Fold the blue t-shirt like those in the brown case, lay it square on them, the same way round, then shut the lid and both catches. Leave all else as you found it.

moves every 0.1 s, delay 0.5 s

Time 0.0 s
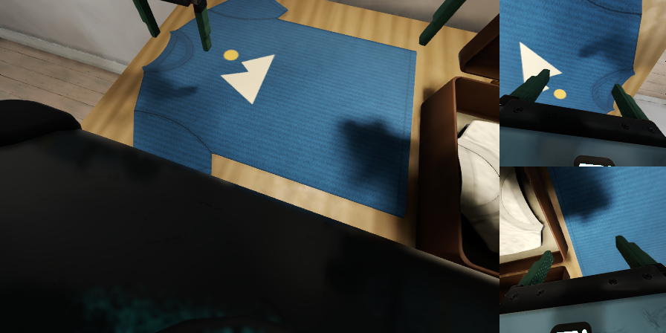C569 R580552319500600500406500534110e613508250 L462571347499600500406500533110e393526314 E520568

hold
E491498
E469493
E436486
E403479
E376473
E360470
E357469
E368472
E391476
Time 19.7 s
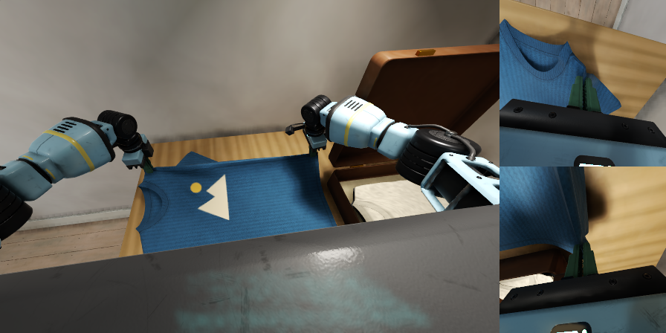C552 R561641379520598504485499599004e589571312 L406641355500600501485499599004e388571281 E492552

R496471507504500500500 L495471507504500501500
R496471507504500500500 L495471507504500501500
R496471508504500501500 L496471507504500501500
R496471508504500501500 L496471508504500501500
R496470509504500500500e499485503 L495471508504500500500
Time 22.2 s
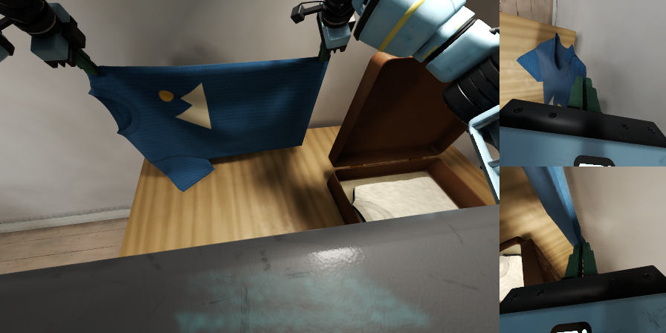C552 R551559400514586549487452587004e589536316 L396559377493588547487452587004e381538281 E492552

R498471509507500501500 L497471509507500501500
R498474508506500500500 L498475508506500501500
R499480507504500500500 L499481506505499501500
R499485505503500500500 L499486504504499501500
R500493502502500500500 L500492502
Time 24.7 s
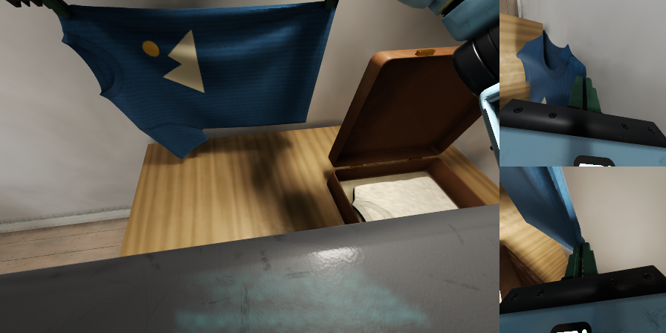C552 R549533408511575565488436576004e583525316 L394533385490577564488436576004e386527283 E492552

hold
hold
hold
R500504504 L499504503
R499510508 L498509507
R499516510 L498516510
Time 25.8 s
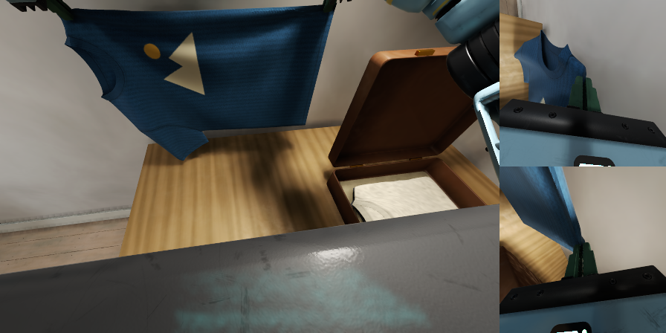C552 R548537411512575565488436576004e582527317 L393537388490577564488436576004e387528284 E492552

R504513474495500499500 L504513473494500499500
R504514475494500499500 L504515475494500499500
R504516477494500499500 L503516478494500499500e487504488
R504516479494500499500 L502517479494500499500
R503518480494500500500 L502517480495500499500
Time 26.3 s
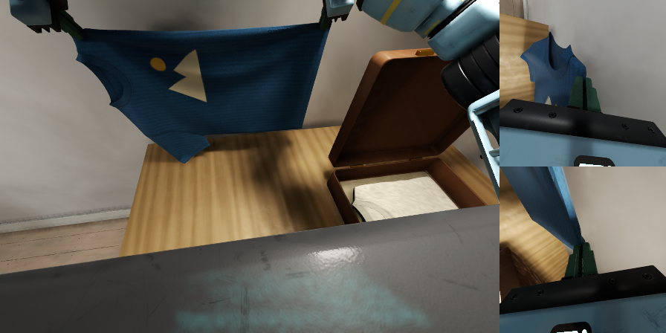C552 R549546406512578561488440579004e587532316 L394545383491580559488440579004e383533281 E492552

R503518481495501500500 L503518480495500499500
R503519481495501499500 L503519481494500499500
R503519481494500499500 L502519481494500499500
R503519481494500499500 L503519481495501500500
R503519481495500499500 L502519481495500500500
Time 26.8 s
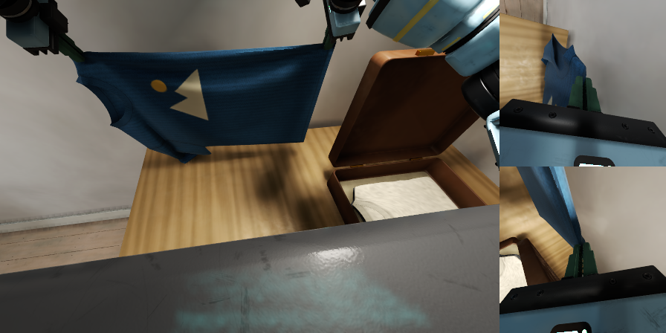C552 R551554394513584553487449585004e595536314 L396554371492586551487449585004e376537275 E492552

R503519480495500499500e510505495 L503519481494500499500
R503519481494500499500 L502518481494500499500
R503517481494500499500 L503518481494500499500
R503518480494500499500 L502519480494500499500
R503517480495500499500 L503518480495500499500
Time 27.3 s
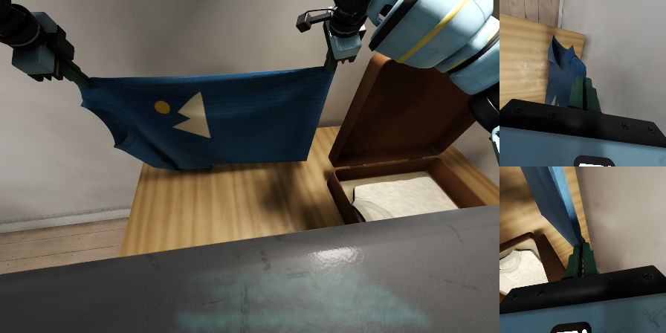C552 R553565383515588545487457589004e600541312 L397565360493590542487457589003e371541270 E492552

R503517480495500500500 L503517480496500499500
R503517479495500500500 L503516480496500500500
R503517479496500499500 L503517479495500500500
R503516480496500499500 L503516479495500499500
R503516480495500499500 L502516480495500499500e494502489
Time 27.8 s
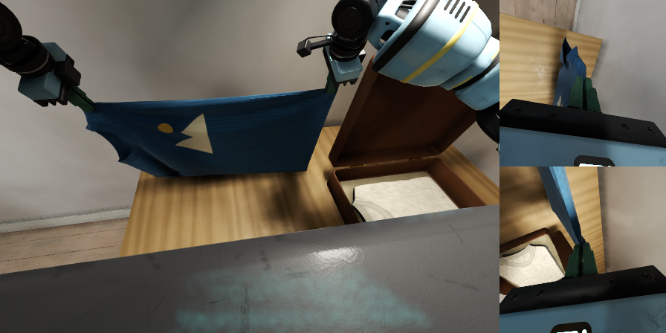C552 R554575373516592536486466593004e605544309 L399575349495594533486467593003e368545265 E492552

R503515480495500500500 L502515481496500499500e494501490
R503513482496500500500e508502495 L502513482496500500500
R503511486497500499500 L503511486
R501506491 L502506491498500500500
R500504495499500500500 L500504495
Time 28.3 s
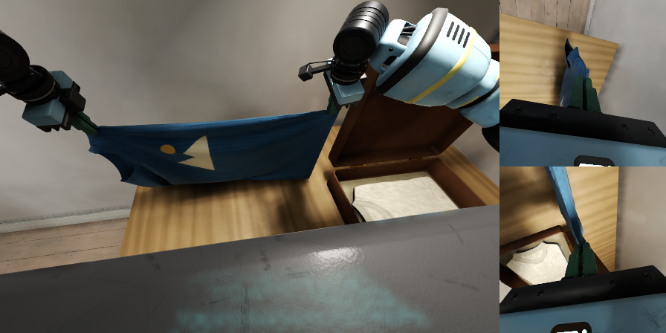C552 R556584362517594528485474596004e610549306 L401584338496597525486475596003e364548259 E492552

hold
hold
hold
hold
L500499500
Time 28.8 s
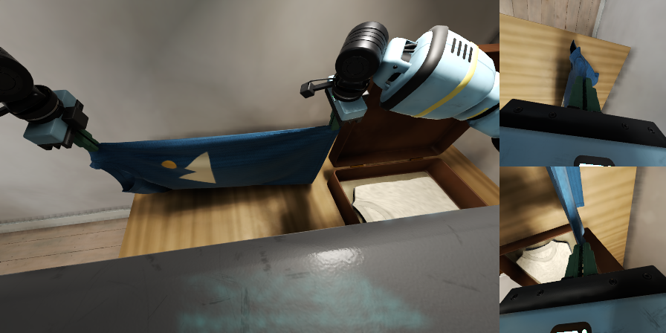C552 R557589355518595524485479597004e613550304 L402589331497598521485479597003e362549256 E492552

hold
hold
hold
L500500500
hold
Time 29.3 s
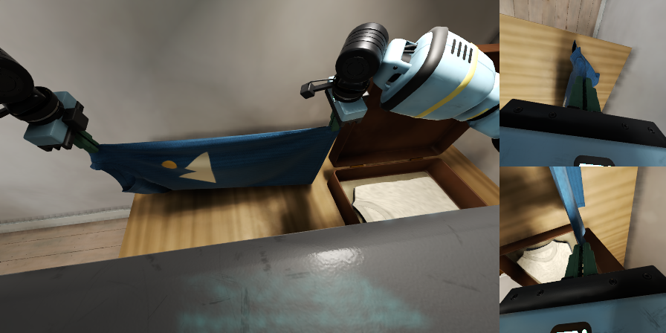C552 R557589355517596524485479597004e613550304 L402589331497598521485479597003e362549256 E492552

hold
R501499500499500500500
hold
R500500500
hold
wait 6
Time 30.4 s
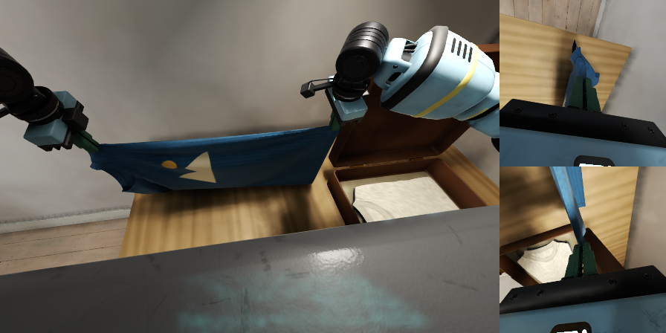C552 R557589355517596523485479597004e613550304 L402589331497598521485479597003e362549256 E492552

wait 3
R501503497 L500503497499500500500
R501507492498500499500 L501507493498500499500
R502511487497500499500 L502512487497500499500
R502514484496500499500 L502514484496500500500
R503517482495500499500 L502517482495500500500
R503519481495500499500 L503518481495500499500
R503519480495501499500 L503519480495500499500
R503518479495501500500 L503519479495500499500
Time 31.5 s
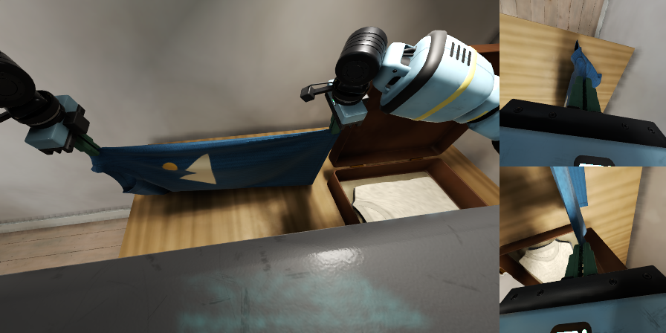C552 R557592352518596521485482597004e614551303 L402592328498598518485481597003e362550254 E492552

R503518479495500500500 L503519479495500499500
R503519480495500499500 L502518479495500499500
R503519480495500499500 L502518480495500500500
R503518480495500499500 L503518480495500500500
R503518480496500500500e506503493 L503519480
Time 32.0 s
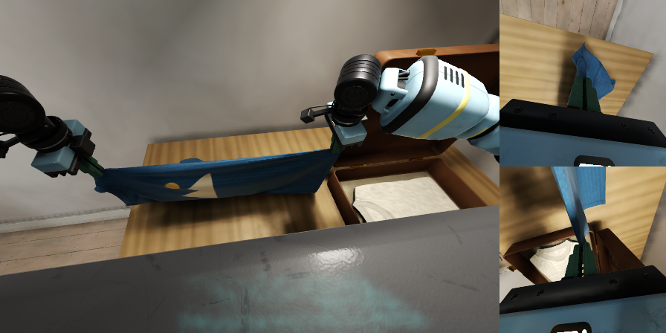C552 R559601341519597512486490598004e617555300 L404601318499600510485490598003e360553249 E492552

R503518480498500500500 L503518481498500500500
R503517480500500500500 L503518481499500500500
R503518481501500500500 L502518481501500500500
R503518481501500500500 L502518481
R503518481501500500500 L502518481501500500500
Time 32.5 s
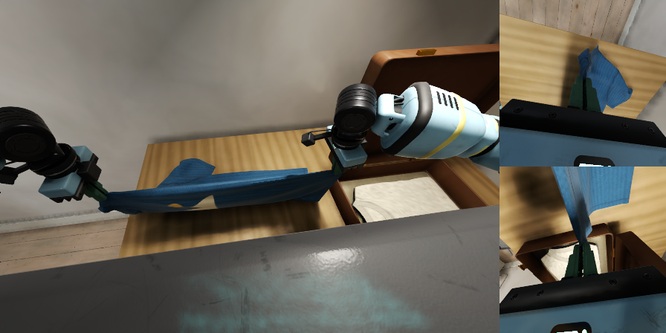C552 R560612330520598504485499599004e619558296 L405612307500600502485498599003e358555244 E492552

R503518482502500500500 L503518481502500500500
R503518482 L503518481
R503518480501500500500 L502518481501500500500
R502518481502500501500 L502518481501500501500
R502518481 L502518481502500501500
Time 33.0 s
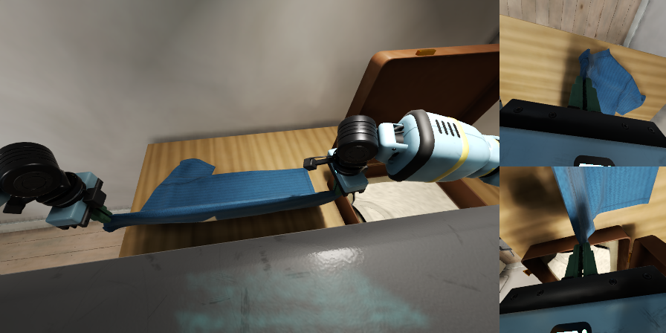C552 R562623319520598506485497599004e623562291 L407623295500600503485497599003e357557237 E492552

R503517481501500500500 L503518481
R503517481501500500500 L503517481501500500500
R503517480502500500500 L502517481502500500500
R503517481503500500500e504504492 L502518481503500500500
R503517481503500501500 L502518480503500501500
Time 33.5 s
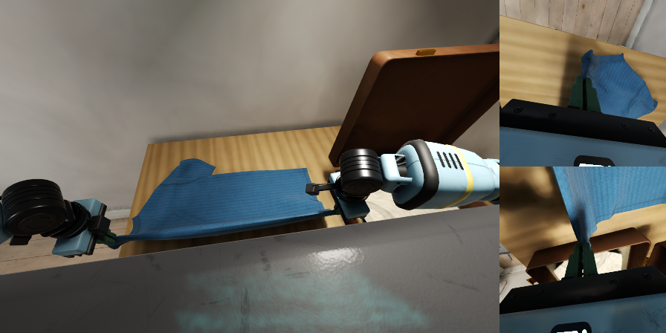C552 R564632309519598509485494599004e626566286 L409632286499600506485494599003e356558230 E492552

R503516481505500501500 L502517481505500501500
R503516481507500501500e505515482 L502516482507500501500
R502515482509500501500e506522473 L502516482508500501500
R502515483509501501500e507524468 L502516482509500502500
R503514483509501501500e506521466 L502515482509500502500
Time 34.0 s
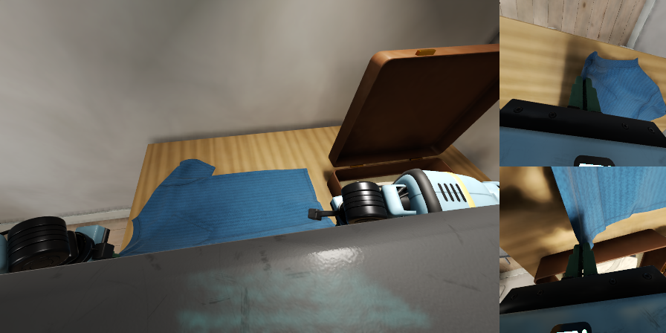C552 R565641299519597513485490598004e629569281 L410642276498599511485489598003e355559224 E492552

R503515482509500501500e505518465 L503516482508500501500
R503515481509500501500e505516463 L502515482509500501500
R503515481509500501500e503514462 L502516481509500502500
R503515481509500501500e502512461 L502516481509500502500
R503514481509500502500e501509459 L502515482509500501500
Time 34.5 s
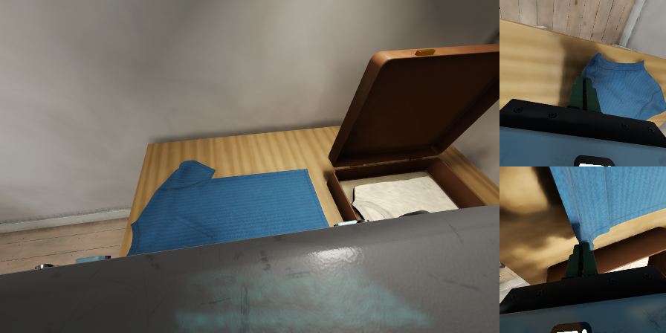C552 R567650289517595527486475596004e632579267 L412650266496597525486474596003e355560218 E492552

R503513481508500501500e500508459 L502514482508500501500
R503512483508500501500e498506461 L502512484508500502500
R502509487506500501500e498503467 L502509488506500501500
R502507490504500500500e498502476 L501507491504501501500
R501503495e498501487 L500504495
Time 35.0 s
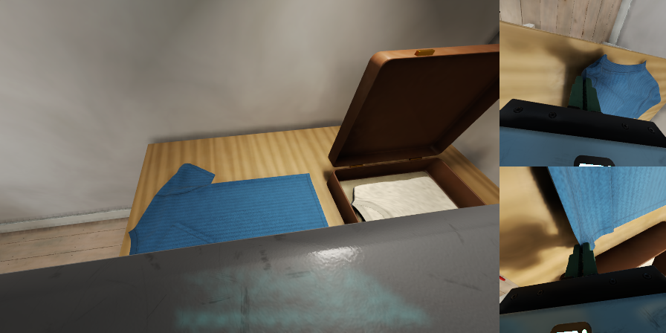C552 R568658279514589543486459590004e633586247 L413659256494591541486459590003e356564215 E492552

L500502499501500500500
R500500499 L500500500
hold
hold
hold
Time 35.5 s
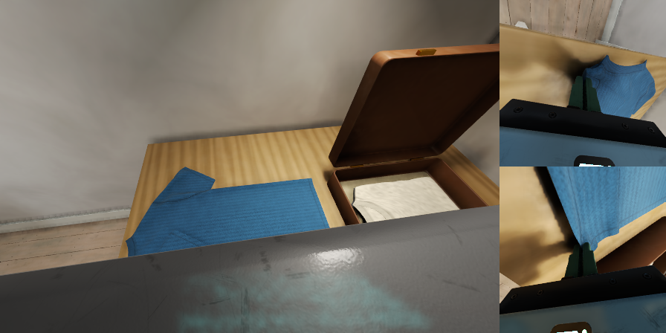C552 R569662273513585551487450586004e633588231 L414663249493587549487450586003e358568213 E492552

R500499500501500500510 L500499500500500500510
R500499500501500500516e500500495 L500498500500500500517
R500499500e499500492
R500498500e499500493 L500499501
Re501499496 L500499500
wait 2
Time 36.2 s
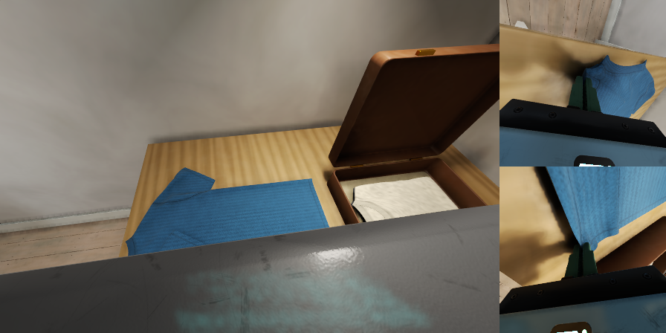C552 R569662273513585552487450586014e633588230 L414663249493587549487450586013e357568213 E492552

hold
R500499500497501500500 L500499500497500500500
R500498499494501499503e499502499 L500497499494500499500
R501497499490500499500e498502496 L500495499490500499500
R501496498487500498500e497504497 L500494498487500498503
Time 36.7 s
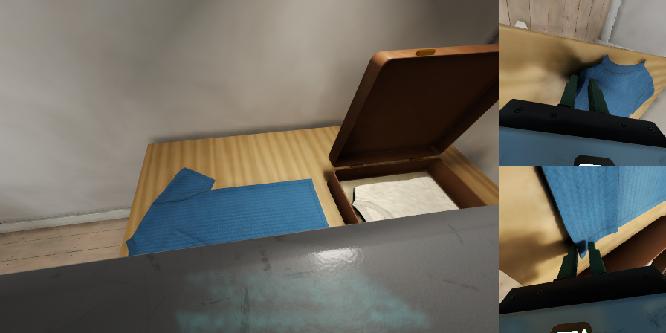C552 R569662273513585552487450585020e632588229 L414663249493587550487450586020e357568213 E492552

R500494498486500498500e495507499 L501493498486500498500
R500494499485500498500e493510501 L500492499485500498500
R500495499483500498500e493512507 L500494500483500498500
R500495501484499498504 L501494501483500497503
R500495504484499497500 L501494504484499497500
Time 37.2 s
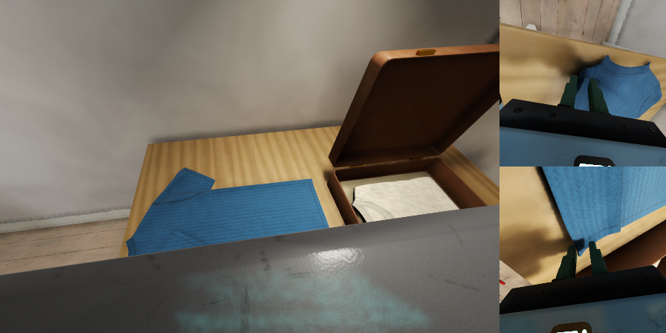C552 R570660272515591539487463592023e632589228 L414661249495593537486463592023e356564214 E492552

R499496508483500497500 L501495507484499498500
R498495511484500498500 L502494511483500498500
R498494513485500498500 L503493514485500497503e502505523
R497491518491500500500 L504491519492500498500
R496490524499500502503 L503490525499500500500
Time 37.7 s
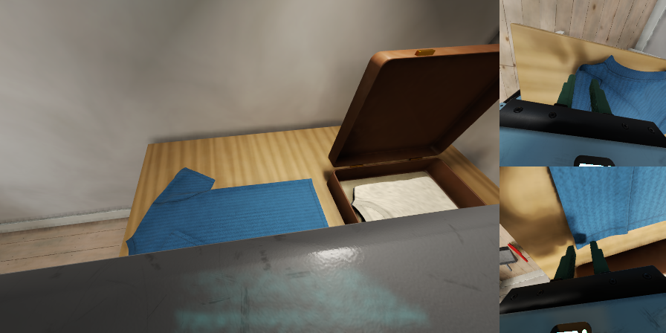C552 R570657273520597511485492598027e628595233 L414657250499600508485492599026e355561217 E492552

R495488530503500503500 L504488532503500501500
R494487535504501503500e494502521 L506487538504500501500
R494487539505501503500e498496529 L508487543505500500500
R494488540505500503500e499495530 L508488546505499500503
R495491537504500503500e497496527 L508490545504499501500
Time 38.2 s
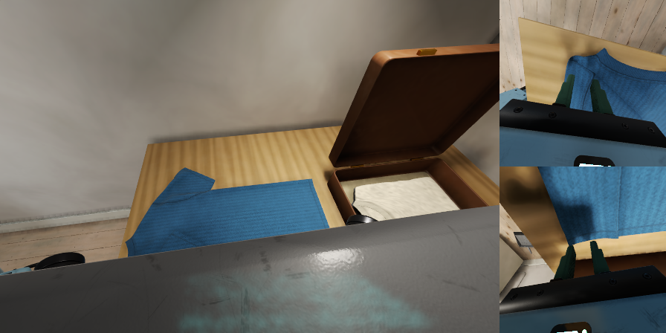C552 R568653281521598492485511598030e621603243 L415653258502599489486511598029e356563227 E492552

R494492535504500503503e498493526 L507491543504500501500
R495494533e495495524 L507493541
R496495531e493495525 L507495540
R496496530e494493526 L506496540
R496496529e492496523 L506496540
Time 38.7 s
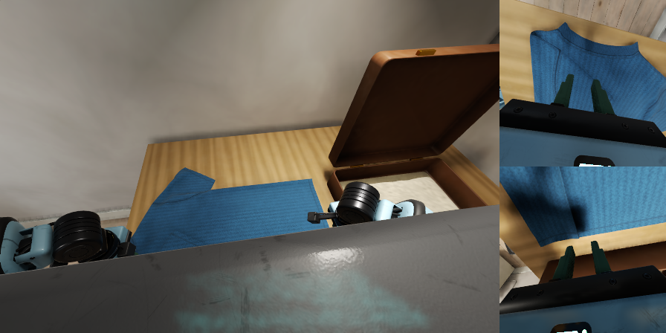C552 R565646301515599500485503599030e618602257 L419646282500600497485503599032e360567240 E492552

R496496528e490497521 L507496540501500500500
R495496528e492493523 L507496539
R496496528e492492522 L506496539
R496497528 L506497540
R496497528 L507497541
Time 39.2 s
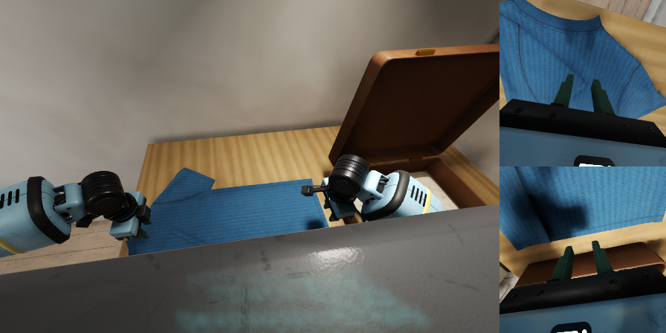C552 R562644319514599501485501599033e615600271 L422644304500600499485501599032e366570255 E492552

R496498526 L507497540
R496498526 L506497540
R497498525 L506497541
R497498525 L507498541
R496499524 L507499540e530496525
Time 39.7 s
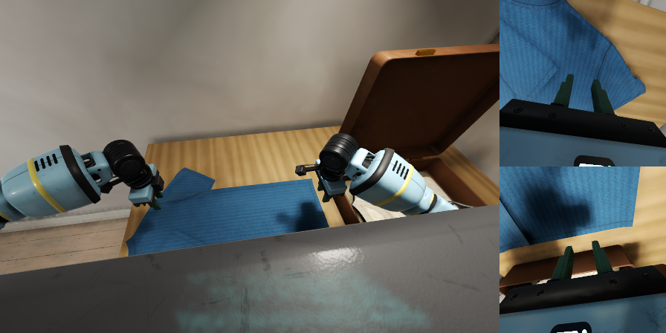C552 R560642334514599501485501599033e609597282 L426642326500600500485500599032e376571269 E492552

R497499522 L506499538
R497499519 L505499535
R498500514 L504500527
R498500510 L503500519
L501500509
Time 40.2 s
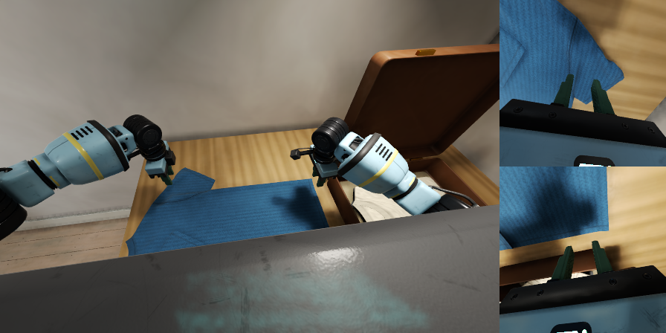C552 R558641348514599501485501599033e601596290 L429641348500600499485501599032e391571283 E492552

R500499502
L499500500
hold
R500502500 L500502500
R500510498499500500500e496514497 L500511498499500499500e499517500
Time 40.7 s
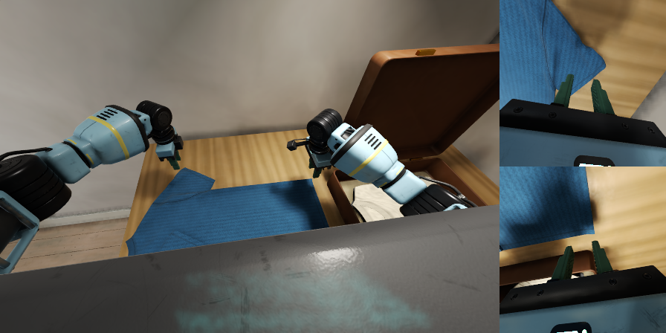C552 R556641355514599501485501599033e597595294 L431641361500600499485501599032e404570291 E492552

R500521496498500499500e491534495 L500523496498500499500e495537500
R500529496e488547494 L500533496498500500500e492549500
R501525500500500500500e488547495 L500526500e492547501
R501519502e486543495 L500518503e494541500
R500516502502500500500e489537498 L500514503e495538501
R499508504e498527505 L499506503502500500500e494534501
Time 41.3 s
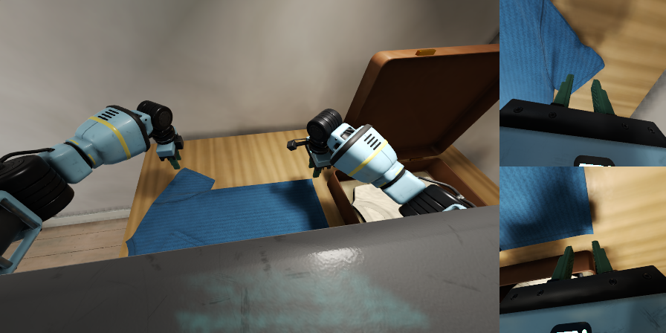C552 R557644351514599500485502599033e595599290 L432644357501600498485502599032e404575287 E492552

R500498504502500500500e503512508 L499497504e497522501
R500495502
R500498501 L501497501
hold
hold
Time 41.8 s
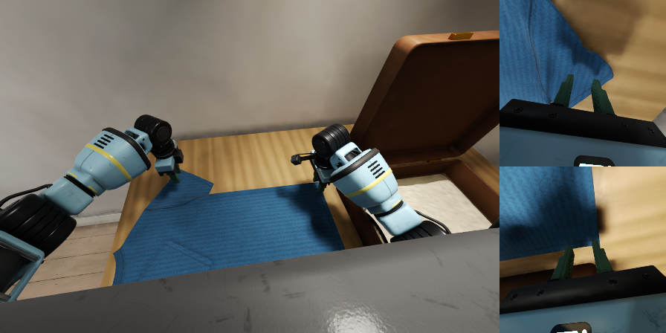C552 R559642340514599501485502599033e592608277 L433642346501600498485502599032e402586277 E492552

hold
Re510492504
Re519484508
Re521480510
R500500500e519479510
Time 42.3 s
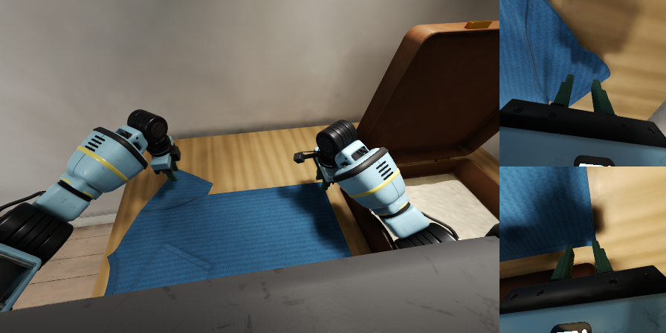C552 R559638339514599502485500599033e593606277 L433637345501600500485500599032e402584275 E492552

R499500500e518478510
Re517477510
Re515477510
Re513477510
Re512477510
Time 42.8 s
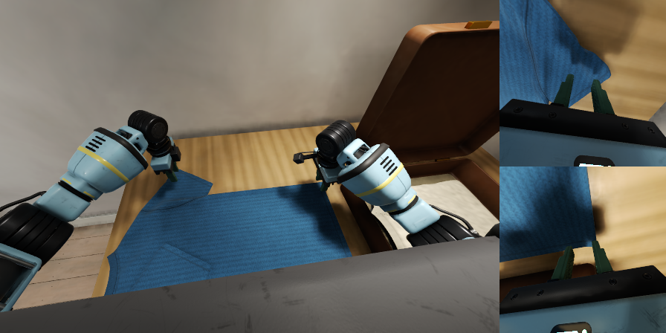C552 R559638339514599502485500599033e601598281 L433638345501600499485501599032e402584275 E492552

Re510477510
Re508477510
R499500500500499500500e507476509
Re505476509
Re504477509
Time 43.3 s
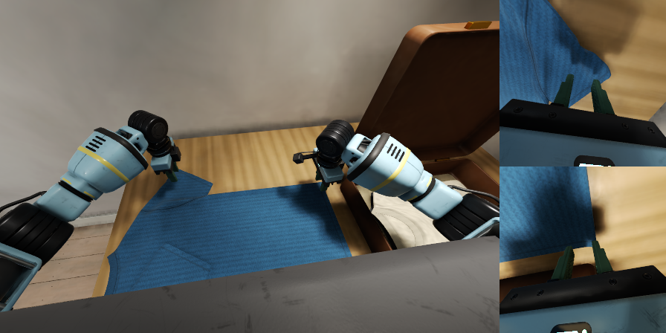C552 R559638339514599502485500599033e608586287 L434638345501600499485501599032e402585275 E492552

hold
hold
R500500499
hold
hold
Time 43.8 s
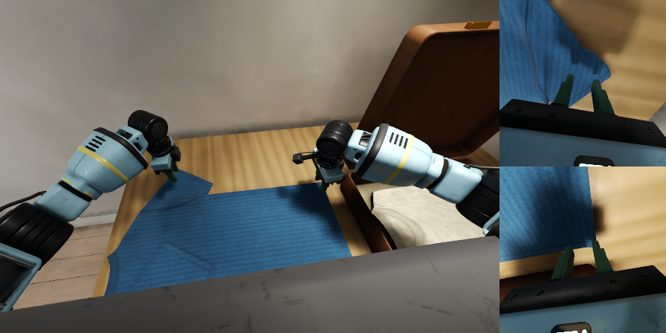C552 R559638339514599502485500599033e612573292 L433638346501600500485501599032e402585275 E492552

R500501501 L500501502
R501502501 L499503505
R501504501 L499505508501500501500
R502505501 L499506509
R501507500 L499508509
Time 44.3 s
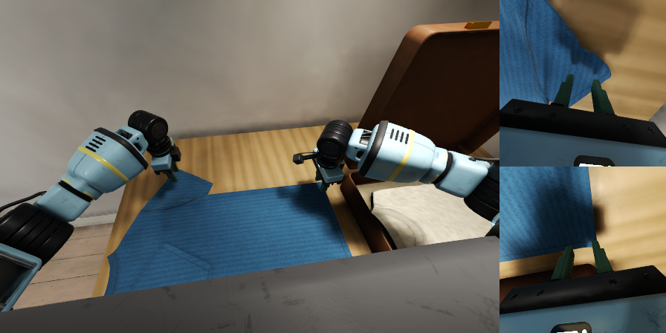C552 R559638339514599502485500599033e612572292 L434638345501600499485501599032e402584275 E492552

R501508500 L498509509
R501508501 L498510508
R502509501e500500500 L499510507
R501510500 L499511505
R501509500 L500511504
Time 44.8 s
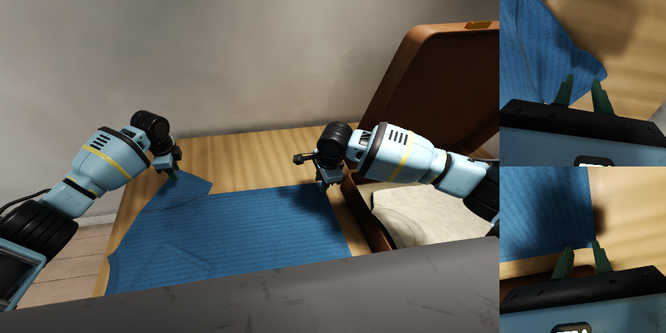C552 R559640339514599502485500599033e612573292 L433640349500600500485500599032e405584277 E492552

R500509500 L499511503
R501510500 L499511502
R501508500 L500509501
R500505500 L500507500
R500503500500501500497 L500506500
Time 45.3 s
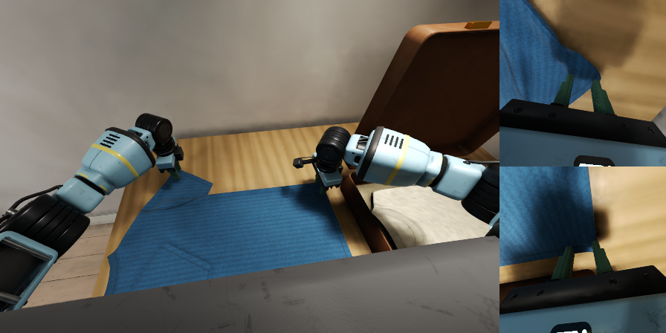C552 R560645340514599502485500599033e611574292 L432646352500600500485500599032e410584279 E492552

hold
hold
hold
hold
R500502500500500500496 L500505499500500500492
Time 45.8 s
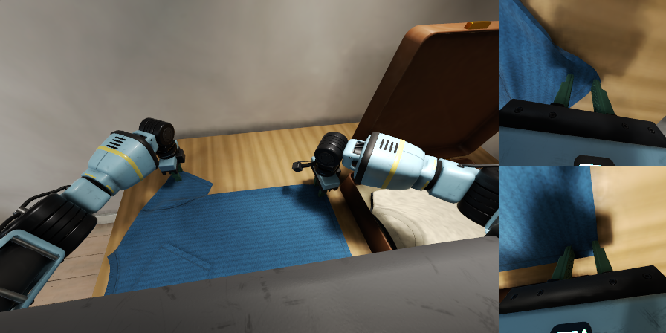C552 R560648340514599502485500599032e610576292 L432649354500600501485499599032e411584280 E492552

R500502499500500500490 L500505498
R500502498 L500506497
R501502497500500500496 L500506497499500500490
R501502497 L500506496499500500490
R501502498499500500495 L500505496500500500497
R501502498 L500506496
